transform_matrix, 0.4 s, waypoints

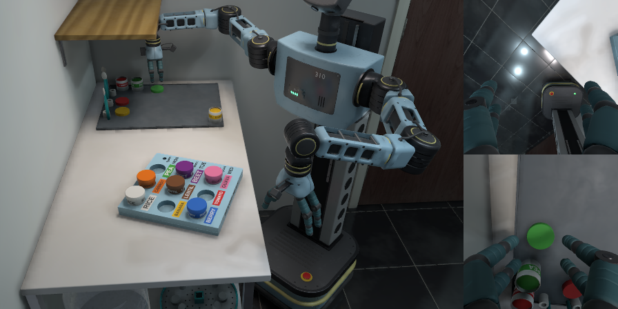R 191 -692 898, 0 0 -100, 56 83 0, 56, tips 19 -36 131, 19 36 131, -19 36 131, -19 -36 131. L 532 237 949, 0 0 -100, 0 -100 0, 112, tips 19 66 131, 19 -66 131, -19 -66 131, -19 66 131. Base. Camera 1218 635 1676, -61 -53 -58, -67 74 2
right matrix: -0.827 0.562 0.002 0.191 0.562 0.827 -0.001 -0.692 -0.002 0.000 -1.000 0.898; gripper: 0.056; thumb: 0.019 -0.036 0.131; index: 0.019 0.036 0.131; middle: -0.019 0.036 0.131; ring: -0.019 -0.036 0.131
left matrix: 1.000 0.000 -0.002 0.532 0.000 -1.000 0.002 0.237 -0.002 -0.002 -1.000 0.949; gripper: 0.112; thumb: 0.019 0.066 0.131; index: 0.019 -0.066 0.131; middle: -0.019 -0.066 0.131; ring: -0.019 0.066 0.131
base: 0.000 0.000 0.000

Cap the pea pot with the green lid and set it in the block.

right matrix: -0.827 0.562 0.002 0.191 0.562 0.827 -0.001 -0.692 -0.002 0.000 -1.000 0.876
left matrix: 1.000 0.000 -0.002 0.532 0.000 -1.000 0.001 0.237 -0.002 -0.001 -1.000 0.949
